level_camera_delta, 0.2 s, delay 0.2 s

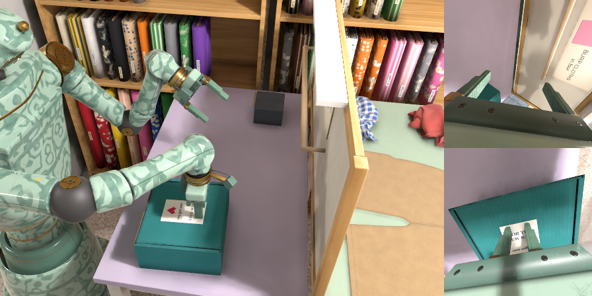R -58 826 684, 0 100 -1, -11 -1 -99, 28. L -23 706 984, 78 55 -30, 52 -83 -19, 110. Base. Camera 944, 0 66 75, 100 0 0

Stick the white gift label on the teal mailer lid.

R499502500500500500501 L500500501 B500500500
